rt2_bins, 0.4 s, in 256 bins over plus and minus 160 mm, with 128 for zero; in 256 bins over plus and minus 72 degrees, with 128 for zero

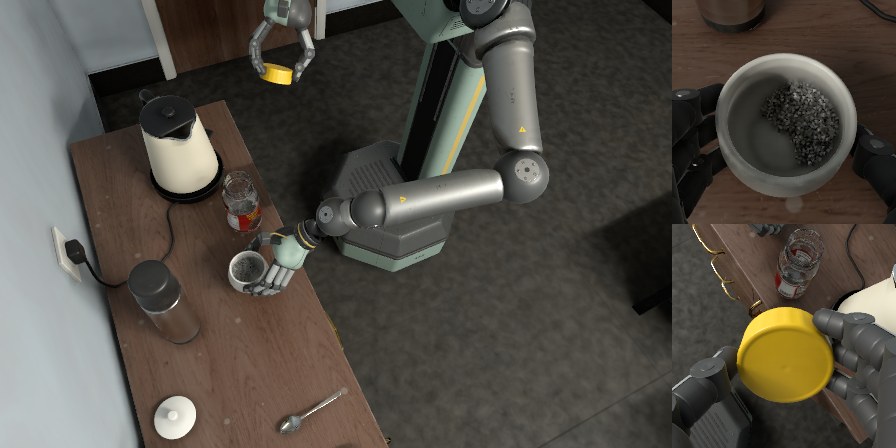R 497 132 322, 40 41 -82, 85 -50 17, 59, tips 0 -37 145, 23 27 147, 0 39 147, -23 33 147. L 680 410 54, 76 -11 -64, -16 -99 -2, 80, tips 0 50 145, 23 -43 146, 0 -48 147, -23 -41 147. Camera 749 860 1009, -26 -44 -86, -90 42 5

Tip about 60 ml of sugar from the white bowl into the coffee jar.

0 128 128 128 128 128 128 166 128 128 128 128 128 128 128 128 128 128 128 128 129 128 122 128 128 128 123 128 128 128 128 128 128 128 128 128 128 128 128
